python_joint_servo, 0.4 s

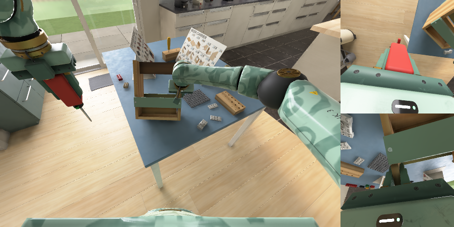R joints 89 9 -102 63 86 -74 -93, 639 -51 174, 43 -1 -90, 5 100 1, 15. L joints 132 59 -112 116 144 -113 112, 412 289 389, 5 5 -100, 37 -93 -3, 42. Torso joints 378. Base. Head 0 50. Camera 132 0 630, 64 0 -77, 0 -100 0
right.servo_j([1.545, 0.149, -1.782, 1.096, 1.509, -1.290, -1.621])
right.gripper.move(0.015)
left.servo_j([2.302, 1.028, -1.948, 2.024, 2.510, -1.965, 1.962])
left.gripper.move(0.042)
torso.move(0.378)
base.move(0.000, 0.000, 0.000)
head.move(-0.001, 0.874)

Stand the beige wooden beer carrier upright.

right.servo_j([1.561, 0.246, -1.889, 1.400, 1.217, -1.231, -1.279])
right.gripper.move(0.000)
left.servo_j([2.295, 1.029, -1.949, 2.025, 2.503, -1.960, 1.960])
left.gripper.move(0.032)
torso.move(0.381)
